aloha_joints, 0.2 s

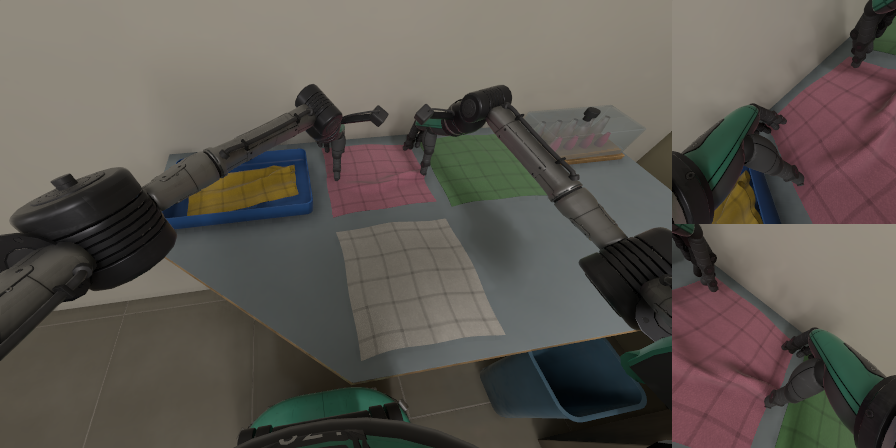R joints 48 41 -31 78 48 -63 11, 639 -299 37, 0 8 -100, 100 9 1, 82, tips 14 -1 126, 21 94 127, 4 98 127, -14 98 125, -31 95 107. L joints 77 -1 -76 51 43 -57 49, 648 -102 37, -1 -9 -100, -98 19 -1, 85, tips 15 3 125, 23 -97 127, 4 -97 128, -15 -98 125, -31 -96 106. Torso joints 247. Base. Head -9 46. Camera 131 -12 471, 60 -10 -80, -15 -99 2
[1.346, -0.025, -1.335, 0.892, 0.743, -0.999, 0.848, 0.89, 0.015, 0.003, 0.125, 0.023, -0.097, 0.127, 0.004, -0.097, 0.128, -0.015, -0.098, 0.125, -0.031, -0.096, 0.106, 0.833, 0.709, -0.537, 1.368, 0.840, -1.101, 0.193, 0.86, 0.014, -0.001, 0.126, 0.021, 0.094, 0.127, 0.004, 0.098, 0.127, -0.014, 0.098, 0.125, -0.031, 0.095, 0.107, 0.247, 0.000, 0.000, 0.000, -0.150, 0.801]

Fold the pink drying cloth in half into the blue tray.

[1.351, -0.010, -1.342, 0.928, 0.747, -1.016, 0.865, 1.00, 0.015, 0.012, 0.123, 0.021, -0.106, 0.124, 0.004, -0.106, 0.125, -0.013, -0.107, 0.122, -0.028, -0.105, 0.102, 0.835, 0.716, -0.534, 1.383, 0.845, -1.120, 0.200, 1.00, 0.015, -0.012, 0.123, 0.021, 0.105, 0.124, 0.004, 0.107, 0.125, -0.012, 0.107, 0.122, -0.029, 0.105, 0.102, 0.247, 0.000, 0.000, 0.000, -0.153, 0.801]
